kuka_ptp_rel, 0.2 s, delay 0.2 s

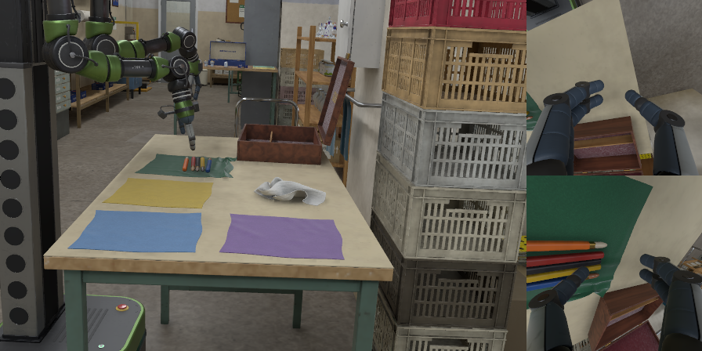R joints -39 -3 92 -17 -81 -66, 403 60 933, 7 51 -86, -37 81 45, 72, tips 0 -45 146, 12 44 147, -12 44 147. L joints 41 -9 113 -16 -69 -150, 354 489 1019, 2 -5 -100, 36 93 -4, 30, tips 0 24 146, 12 -23 147, -12 -23 147. Torso joints 834. Base. Camera 666 -1804 1286, -1 97 -25, 100 2 5

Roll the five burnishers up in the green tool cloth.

R: PTP_REL {A1 0.53, A2 0.26, A3 -0.68, A4 -0.71, A5 2.81, A6 -7.85}
R: GRIP(80.3)
R: SET_thumb({thumb_x 0.0, thumb_y -1.6, thumb_z 0.0})
R: SET_index({index_x 0.0, index_y 1.0, index_z 0.0})
R: SET_middle({middle_x 0.0, middle_y 1.0, middle_z 0.0})
L: PTP_REL {A1 -4.78, A2 -0.18, A3 -0.39, A4 -0.74, A5 0.98, A6 0.24}
L: GRIP(30.2)
